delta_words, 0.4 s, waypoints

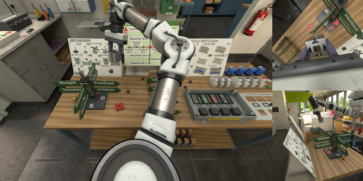R -118 331 529, -17 94 -30, -87 0 50, 48. Base. Camera 1462, 0 76 65, 100 0 0

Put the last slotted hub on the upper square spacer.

R left 157 up 12 near 20 tipaway 9 ccw 25 tipright 3 close 10 B500500500
